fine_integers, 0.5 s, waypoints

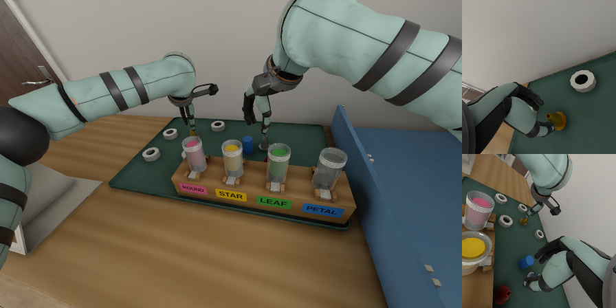R 608 61 995, -2 -1 -100, 75 66 -2, 39, tips 12 14 105, 18 66 106, 3 65 105. L 706 288 927, 0 0 -100, -77 -64 0, 35, tips 13 -15 105, 18 -63 106, 3 -63 105. Base. Head 14 21. Camera 268 24 1198, 73 23 -64, 23 -97 -8
60809,6101,99533,-12822,-28517,194,3884,1210,1381,10467,1784,6566,10585,338,6484,10501,70568,28782,92701,28403,-13374,58,3540,1305,-1525,10457,1761,-6350,10578,307,-6301,10490,0,0,0,2484,3607

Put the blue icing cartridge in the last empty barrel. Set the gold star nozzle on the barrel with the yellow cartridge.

66389,9353,93811,-13283,-28431,-64,3949,1220,1362,10468,1780,6618,10581,341,6488,10497,70547,28812,92710,28399,-13374,56,3539,1323,-1574,10460,1716,-6278,10579,310,-6305,10486,10,-2,1,2474,3592
